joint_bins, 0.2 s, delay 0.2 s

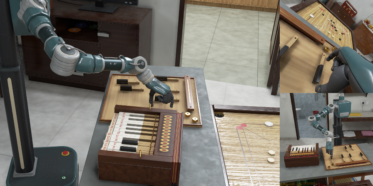R joints 55 63 -72 87 41 -48 55, 613 -372 59, 5 -3 -100, 97 -25 6, 49, tips 15 3 124, 15 91 125, 6 43 74, -10 40 66, -21 39 60. Torso joints 728. Base. Camera 311 -1855 960, 12 86 -49, 99 -12 2

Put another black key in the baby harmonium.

124 126 128 123 128 135 128 130 128 128 128 128 128 128 128 128 128 128 128 128 128 128 128 128 128 128 128
